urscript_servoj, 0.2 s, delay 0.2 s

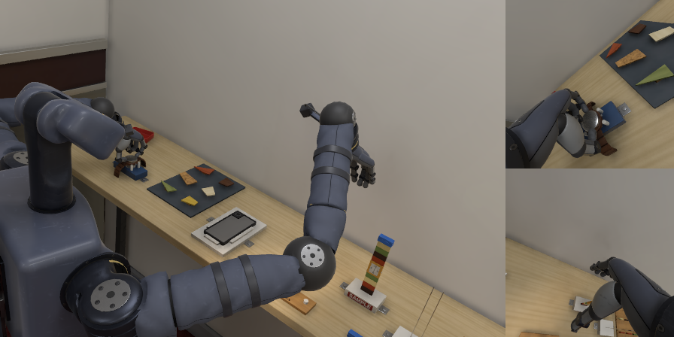R joints 105 26 -66 67 66 -94 36, 666 -171 285, 0 0 -100, 100 0 0, 96, tips 15 -12 123, 21 106 124, 4 106 125, -13 107 122, -28 104 102. L joints 78 95 -76 113 72 -60 35, 466 488 41, -1 0 -100, -98 -21 1, 21, tips 16 -21 106, 17 -71 107, 6 -43 71, -9 -40 63, -21 -39 57. Torso joints 574. Camera -199 -741 855, 61 62 -49, 76 -62 16
servoj([1.8289, 0.4545, -1.1514, 1.1719, 1.1579, -1.6478, 0.6284]) # right
rq_move(0) # right
set_thumb([0.015, -0.012, 0.123]) # right
set_index([0.021, 0.106, 0.124]) # right
set_middle([0.004, 0.106, 0.125]) # right
set_ring([-0.013, 0.107, 0.122]) # right
set_little([-0.028, 0.104, 0.102]) # right
servoj([1.3610, 1.6616, -1.3348, 1.9669, 1.2499, -1.0460, 0.6076]) # left
rq_move(200) # left
set_thumb([0.016, -0.021, 0.106]) # left
set_index([0.017, -0.071, 0.107]) # left
set_middle([0.006, -0.043, 0.071]) # left
set_ring([-0.009, -0.040, 0.063]) # left
set_little([-0.021, -0.039, 0.057]) # left
set_torso([0.574])

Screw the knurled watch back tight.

servoj([1.8228, 0.4546, -1.1443, 1.1753, 1.1515, -1.6502, 0.6284]) # right
servoj([1.5204, 1.6285, -1.4884, 1.7153, 1.8530, -1.0141, -0.4671]) # left
rq_move(240) # left
set_thumb([0.016, -0.028, 0.105]) # left
set_index([0.018, -0.062, 0.105]) # left
set_middle([0.006, -0.043, 0.066]) # left
set_ring([-0.009, -0.040, 0.058]) # left
set_little([-0.021, -0.040, 0.054]) # left
set_torso([0.575])
